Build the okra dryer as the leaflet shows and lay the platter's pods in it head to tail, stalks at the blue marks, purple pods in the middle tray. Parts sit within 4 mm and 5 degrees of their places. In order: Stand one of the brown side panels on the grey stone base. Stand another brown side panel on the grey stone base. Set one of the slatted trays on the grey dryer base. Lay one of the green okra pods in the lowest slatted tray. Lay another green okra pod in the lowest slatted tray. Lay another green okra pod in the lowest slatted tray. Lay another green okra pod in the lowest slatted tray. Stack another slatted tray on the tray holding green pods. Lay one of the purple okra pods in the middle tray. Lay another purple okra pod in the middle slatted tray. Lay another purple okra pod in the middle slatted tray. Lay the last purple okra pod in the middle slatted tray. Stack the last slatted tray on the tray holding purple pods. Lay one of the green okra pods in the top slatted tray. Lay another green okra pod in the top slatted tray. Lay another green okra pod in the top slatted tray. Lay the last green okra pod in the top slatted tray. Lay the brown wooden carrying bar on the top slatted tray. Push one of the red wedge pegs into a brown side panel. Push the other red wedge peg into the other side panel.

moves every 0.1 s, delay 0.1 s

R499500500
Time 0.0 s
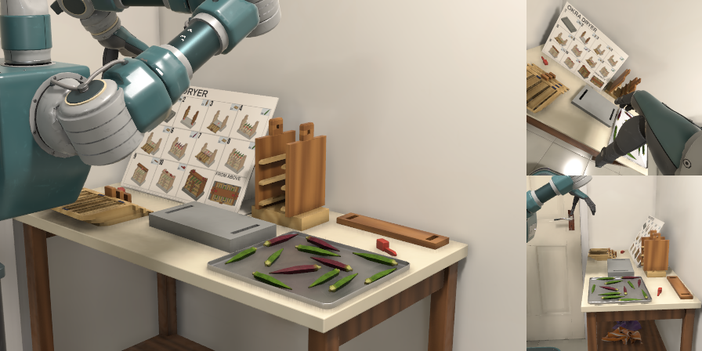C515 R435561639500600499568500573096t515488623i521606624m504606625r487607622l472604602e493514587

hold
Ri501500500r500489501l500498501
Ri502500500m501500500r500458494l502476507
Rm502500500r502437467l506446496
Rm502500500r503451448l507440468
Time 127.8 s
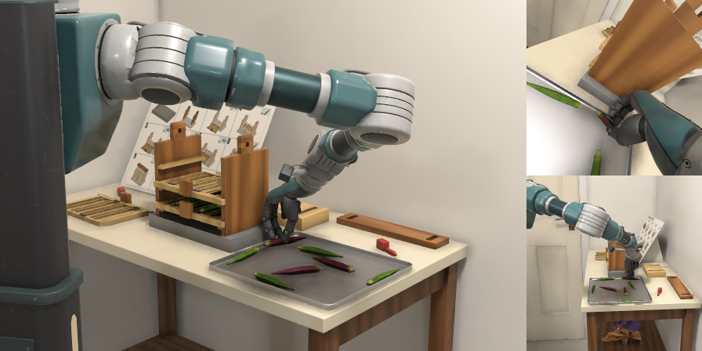C515 R511636648499600501430499571007t516540623i523569625m506557625r490541559l479540553e545554560

R500455499499500499500r500501499
R498439499498500500500r500501499l500501499e505477491
R498433499498500501500
R497432500497500502500
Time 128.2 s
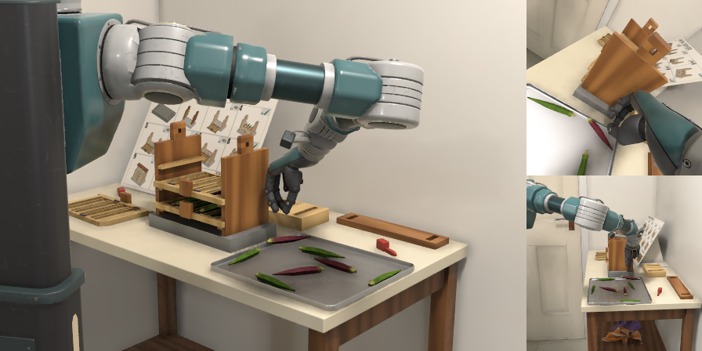C515 R511618647499600499430500571002t516543622i523565624m506555624r490542557l478541552e547548557

R496433501497500502500t499494502i501502501m501501501r500499505l501499504
R493434503497500502500t499498502i501498501m501498501r500498509l501498508
R485438508496500503500m500497501
R476443515494500504500t500503500i500495500m500496500l500499503e497490528
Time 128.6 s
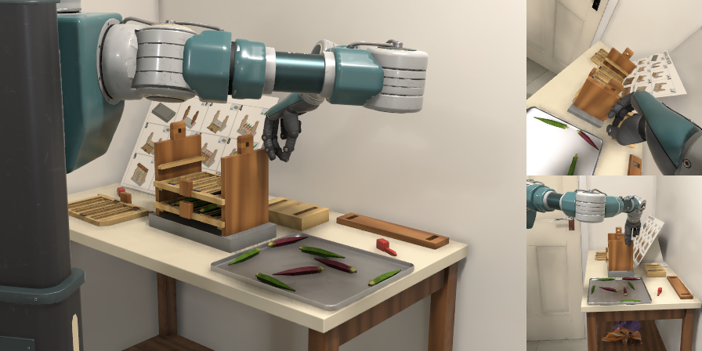C515 R509590648496600495430501571005t515539624i524565625m507554625r490540564l479539558e548542556

R466456523493499505500t500503500i500495500
R465474524494499504500i500495500
R477490513t500502500i500495500
Ri500495500
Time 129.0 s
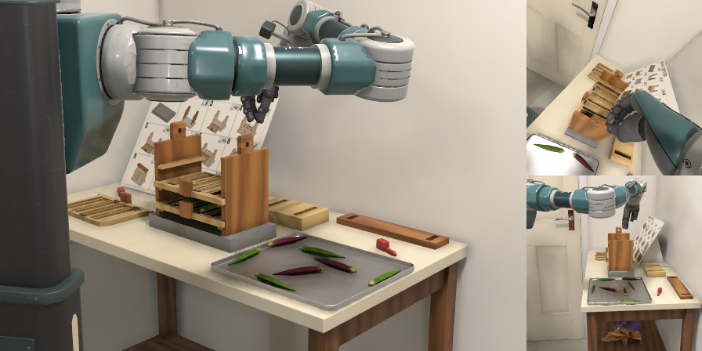C515 R496575658490599486429503571000t515542625i524558626m507552625r490540566l479539559e544539573

R500499497i500494500
Ri500494500
Rt500504499i499499499m500497499
R498500500t501509497i499498498m499495498r500500498l500500498
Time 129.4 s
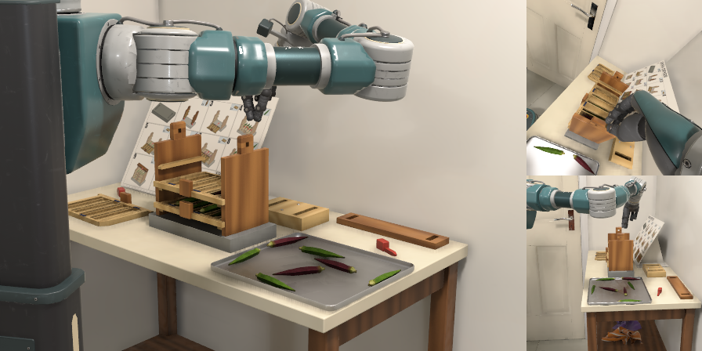C515 R496574657490599487429502571000t515542625i524552626m507552625r490540566l479539559e545539572

R511503499501505499500t501506498i499501500m499497499
R530508497502514499500t500497499i500505500m500505499r500500499l500501500
R546518494502522498500t500488500i500509500m500512500r500500501l500500501
R554529491502526497500t500486500i500510500m500512500l500500502
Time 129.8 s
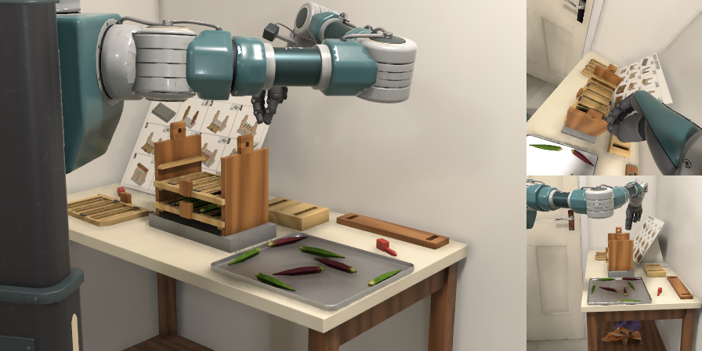C515 R507578656490599490443502582002t515540624i523557625m506556625r490540565l479539559e547539564

R554539489503527496500
R551544488503527496500
R549547487502526495500
R547548487502525495500
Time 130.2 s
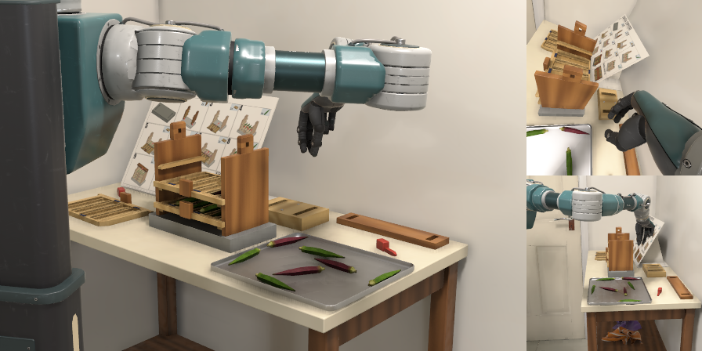C515 R530596652493600497478502598020t515529624i523564626m506564625r490540566l478539560e548540549

R541543489501522496500
R532534491501517497500
R520521494501511498500
R508508497
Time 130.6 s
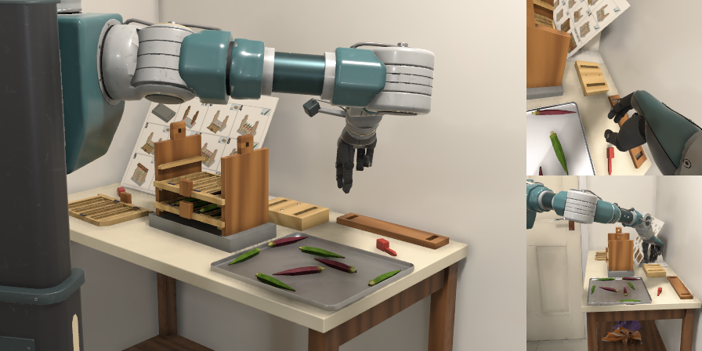C515 R543610648496600499502501600020t515529624i523564626m506564625r490540566l478539560e548541545

R500501499
hold
hold
hold
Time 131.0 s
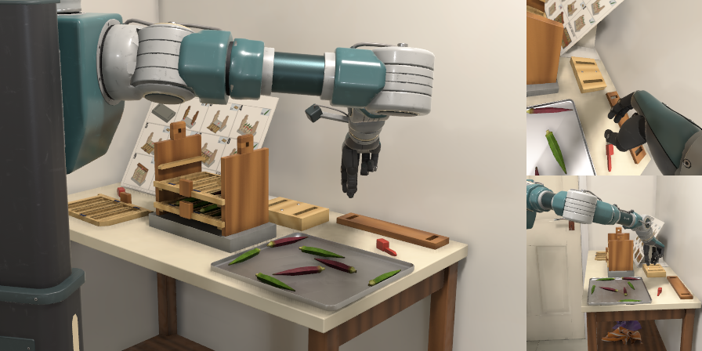C515 R545611648497600500504500600020t515529624i523564626m506564625r490540566l478539560e548541545

hold
R499500499
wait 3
B500501499
B502507493
B505517481
R497498499 B509530468
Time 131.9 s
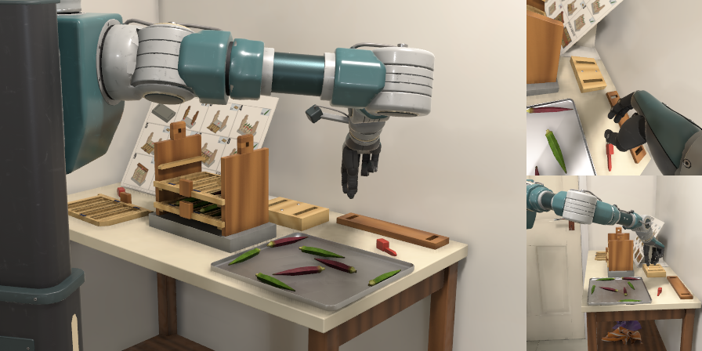C515 R545612647496600500506500600020t515529624i523564626m506564625r490540566l478539560e545541543

B512541457
B516550448
B518557440
B520561435
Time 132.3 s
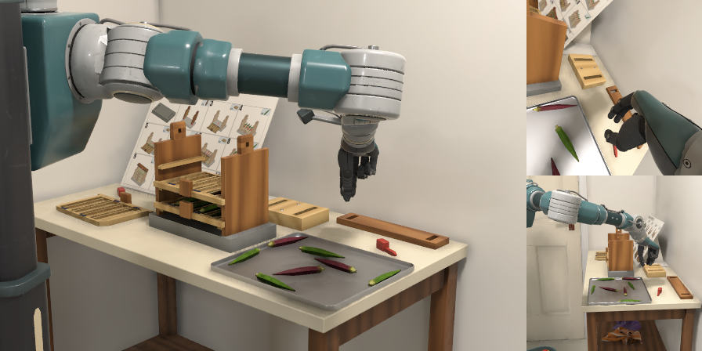C515 R541611639497600500519500598020t515529624i523564626m506564625r490540566l478539560e527541536

B521564432
B522563432
B521561434
B519556439
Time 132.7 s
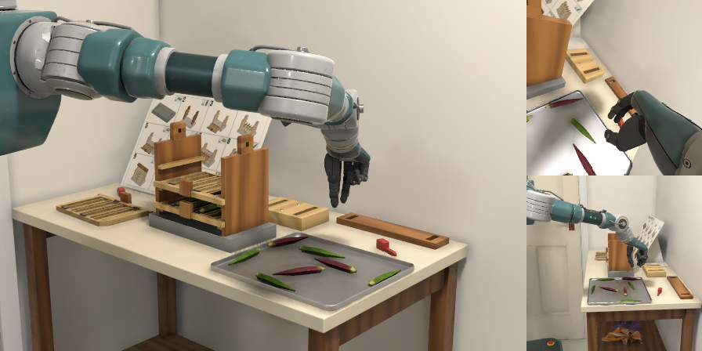C515 R535611630497600501535500594020t515529624i523564626m506564625r490540566l478539560e506541531

B516550446
B513542456
B510531467
B506520479
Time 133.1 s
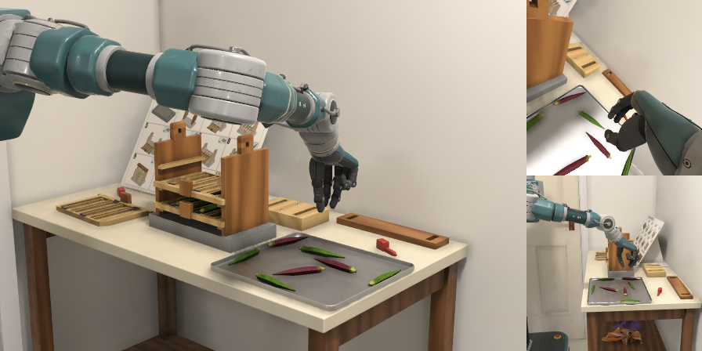C515 R528611622497600501551500586020t515529624i523564626m506564625r490540566l478539560e481541529

B502508491
hold
hold
hold
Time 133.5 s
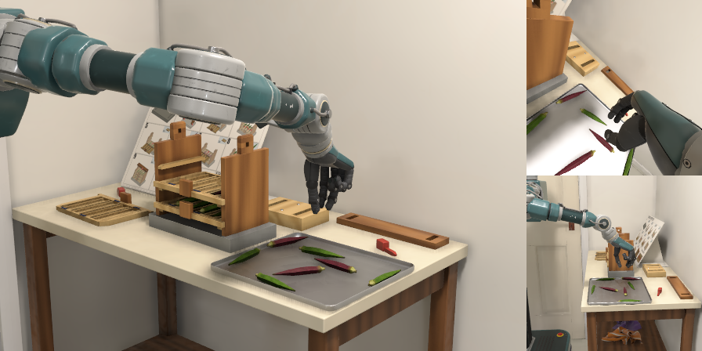C515 R527611620497600502553500585020t515529624i523564626m506564625r490540566l478539560e479541529

hold
hold
hold
hold
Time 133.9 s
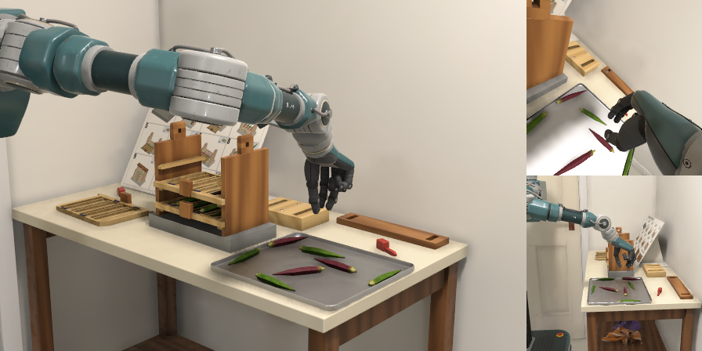C515 R527611620497600501553500585020t515529624i523564626m506564625r490540566l478539560e479541529

hold
R507508491500508499500
R516517483499516498500
R520526481499516498500
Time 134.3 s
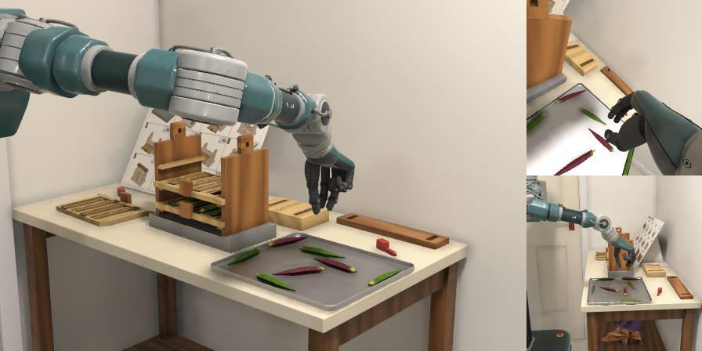C515 R529614618498600501559500581020t515529624i523564626m506564625r490540566l478539560e479541528

R519529486499511498500
R513529491
R507525496
R502515498
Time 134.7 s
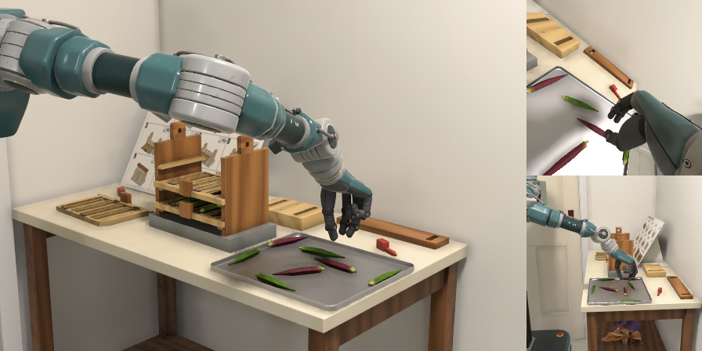C515 R537625612499600500569500572020t515529624i523564626m506564625r490540566l478539560e480545531

hold
hold
hold
R502512497
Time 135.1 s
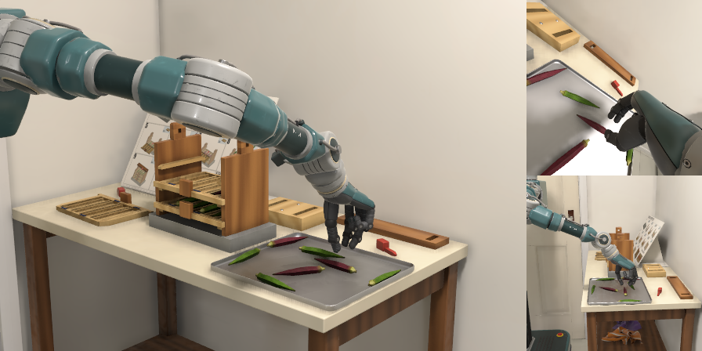C515 R537628612500600500569500572020t515529624i523564626m506564625r490540566l478539560e480545532

R505524494500499499500
R503527495
R500520498
R498511500500500500500
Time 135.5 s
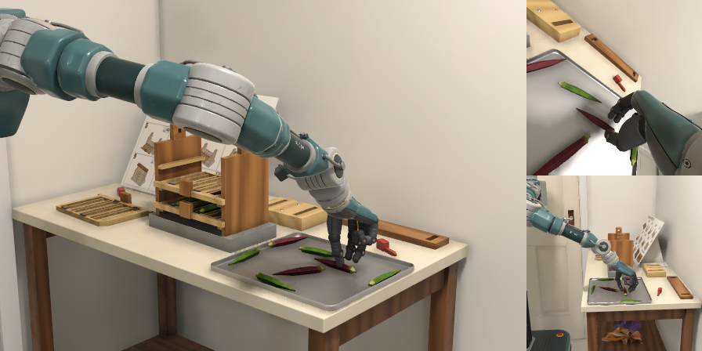C515 R539636611500600500569500573020t515529624i523564626m506564625r490540566l478539560e481548534

hold
hold
hold
Rt500504501i500495500m500495500
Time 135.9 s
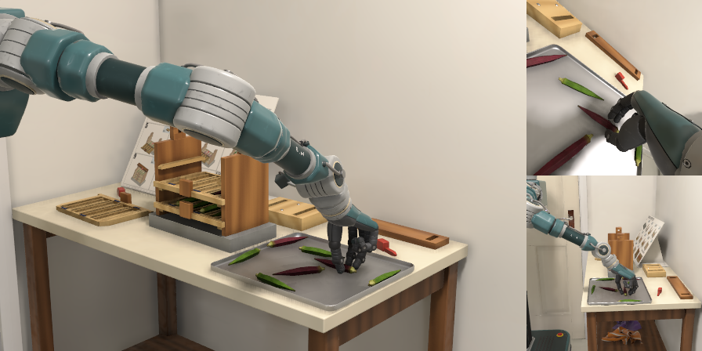C515 R539638611500600500569500573020t515529624i523564625m506564625r490540566l478539560e481549535

hold
Rt500505500i500494500m500495500
Rt500507500i500494500m500495500
Ri500494500m500495500
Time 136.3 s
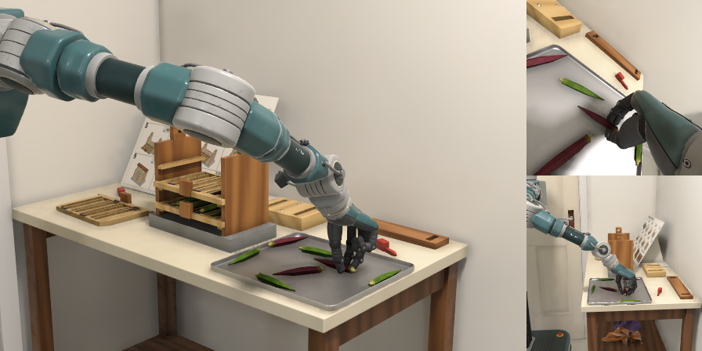C515 R539638610500600500569500573012t515531625i524558626m506558626r490540566l478539560e481549535

Rt500502499i500499499m500495499
Rt501508498i500497499m500499499l500500499
Rt501512496i499496498m500498498r500500497l501500497
Rt501512497
